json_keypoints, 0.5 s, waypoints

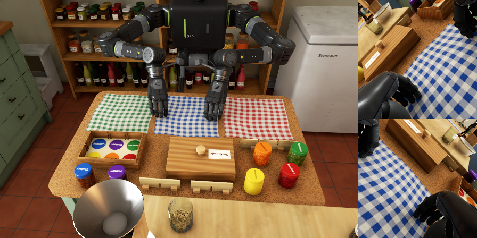R 609 -116 880, 0 0 -100, 97 24 0, 45, tips 15 17 125, 21 77 126, 4 77 125, -12 78 122, -27 80 109. L 612 81 878, 0 0 -100, -96 29 0, 45, tips 15 -17 124, 21 -77 125, 4 -77 125, -12 -78 122, -27 -80 109. Base. Camera 1469 63 1590, -75 -10 -66, -10 99 -3
{"right": {"points": [608.8, -115.0, 999.7, 577.3, -123.2, 879.8, 640.3, -108.0, 879.7], "thumb": [15.3, 17.0, 124.6], "index": [20.8, 76.7, 125.5], "middle": [4.2, 77.0, 125.3], "ring": [-12.2, 77.9, 121.6], "little": [-27.4, 79.6, 109.1]}, "left": {"points": [612.5, 80.9, 998.5, 581.1, 90.4, 878.5, 643.3, 71.8, 878.4], "thumb": [15.2, -17.0, 124.4], "index": [20.8, -76.8, 125.4], "middle": [3.8, -77.1, 125.3], "ring": [-12.3, -77.7, 121.6], "little": [-27.4, -79.6, 109.2]}, "base": [0.0, 0.0, 0.000]}

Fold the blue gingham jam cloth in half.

{"right": {"points": [609.4, -115.0, 993.8, 577.7, -123.3, 873.9, 641.0, -108.0, 873.8], "thumb": [15.3, 17.2, 124.6], "index": [20.8, 76.2, 125.5], "middle": [4.2, 76.3, 125.3], "little": [-27.3, 80.0, 108.9]}, "left": {"points": [612.9, 81.5, 992.8, 581.2, 91.1, 873.0, 643.9, 72.4, 872.7], "thumb": [15.3, -16.7, 124.4], "index": [20.8, -77.2, 125.3], "middle": [3.8, -77.2, 125.3], "ring": [-12.3, -77.8, 121.5], "little": [-27.4, -79.7, 109.3]}, "base": [0.2, 0.2, 0.000]}
